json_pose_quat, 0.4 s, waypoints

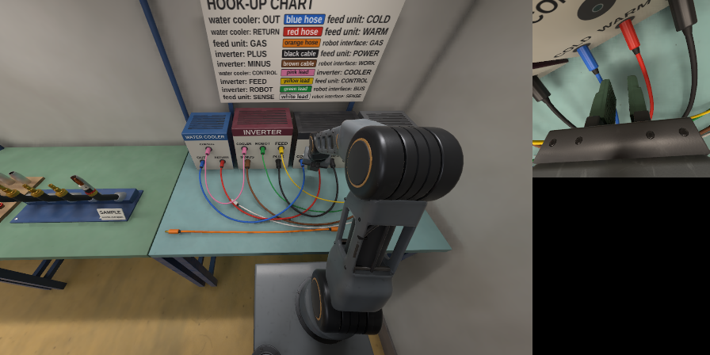R 525 -45 98, 35 -10 -93, -29 -96 -1, 19. Base. Camera 17 164 628, 65 -2 -76, -3 -100 0
{"arm": {"position": [0.525, -0.045, 0.098], "rotation": [0.025, 0.972, -0.144, 0.186], "gripper": 0.019}, "base": [0.000, 0.000, 0.000]}

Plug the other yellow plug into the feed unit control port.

{"arm": {"position": [0.468, -0.090, 0.100], "rotation": [0.057, 0.921, -0.352, 0.154]}}
